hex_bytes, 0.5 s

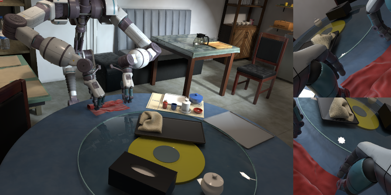R -235 731 1363, -10 98 20, 68 21 -70, 4, tips 22 46 153, 30 70 154, 6 70 155. L -71 734 1489, -3 100 -6, -38 4 92, 36, tips 21 -30 153, 30 -86 154, 6 -86 155. Base. Camera 794, 4 43 90, 100 -9 0

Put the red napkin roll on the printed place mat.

88F8088AF8A4800917F838008008008008008008008008008828288B17AE7CE6F6B30800800800800800800800800800800800800
